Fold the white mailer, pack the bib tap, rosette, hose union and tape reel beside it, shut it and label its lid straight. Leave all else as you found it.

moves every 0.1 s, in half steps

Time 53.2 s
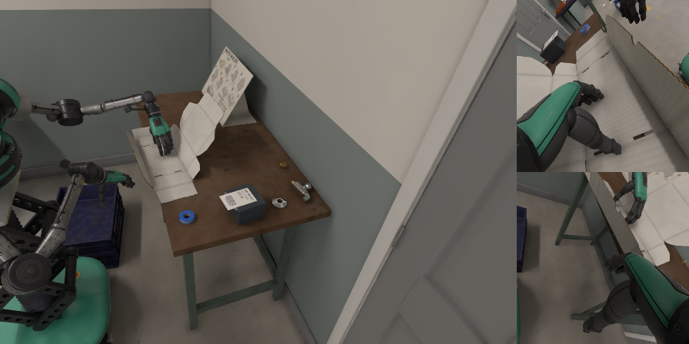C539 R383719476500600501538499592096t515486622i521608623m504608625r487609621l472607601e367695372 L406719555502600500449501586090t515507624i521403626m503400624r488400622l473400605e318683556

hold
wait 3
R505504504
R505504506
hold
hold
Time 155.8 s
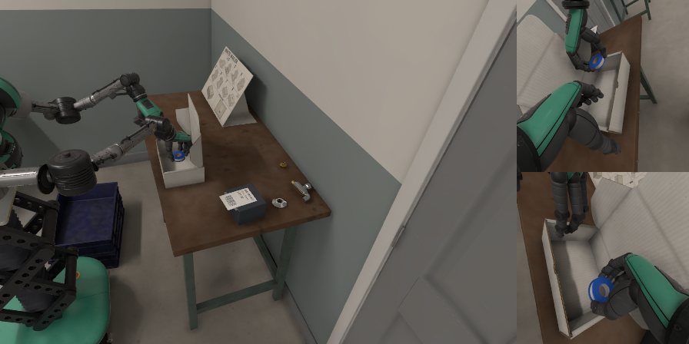C539 R437694509500600500543500590041t515518624i521573625m504575625r487569622l472590609e393640410 L404691541500600500418500557089t515505624i521401625m504401625r487400621l473402605e313683559

R498570501
R498588501
R501576502i499493499r501497499
R500562500
R497548499e498518510
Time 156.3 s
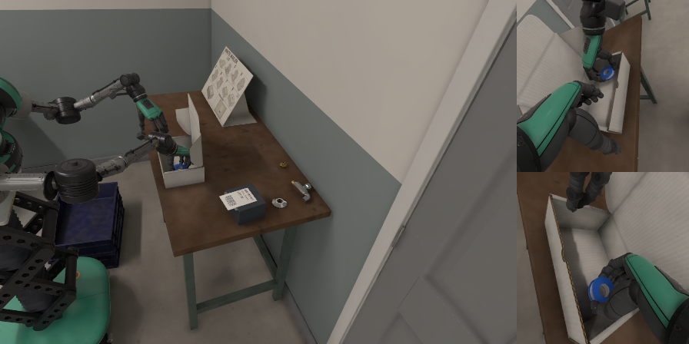C539 R437711510499600500543501590041t515518624i521573625m504575625r488569621l472590609e393649412 L404691541500600500418500557089t515505624i521401625m504401625r487400621l473402605e313683559

R499534498
R500526500
R500522500
R498514501
hold
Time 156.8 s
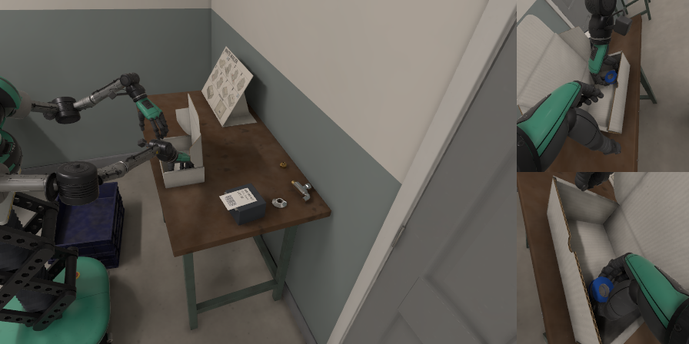C539 R437718510500600500543500590041t515518624i521573625m504575625r488569621l472590609e393651413 L404691541500600500418500557089t515505624i521401625m504401625r487400621l473402605e313682559

hold
Rt501509499i500495500m500497500r500499500 L470472498500490500500
Rt500503500i500498500m500499500 L439444495500480500500
R499502498t500499500i500501500m500501500r500501500 L419428495500474500500
Rt500499500i500502500m500502500l500501499 L418428493498472501500
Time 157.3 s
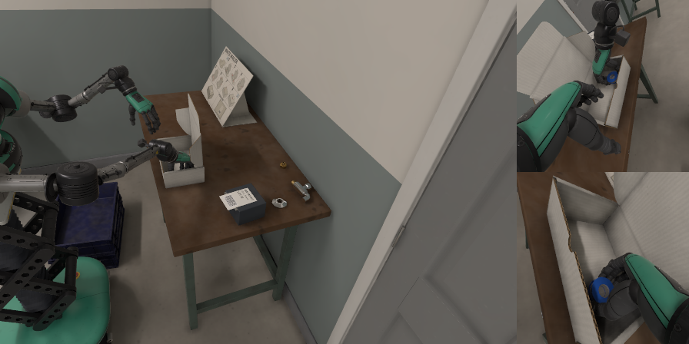C539 R437718509500600500543500590043t515516624i521573625m504575625r488569621l472590609e393651413 L394682540500600500412500548089t515505624i521401625m504401625r487400621l473402605e306682562

Rt500499500i500502500m500502500r500502500l500502499 L420428494498472501500
R500500500t500498500i500503500m500503500r500503500l500504499 L422428493499474503500
R500492500t500495500i500509500m500506500r500508500l499507498 L420430494499474503500e459460534
R500478500t500490500i500516500m500512500r500516500l500508497 L425434494501474502500e453446540
R500446500t500493500i500512500m500509500l500505498 L451456496501482502500e465454529
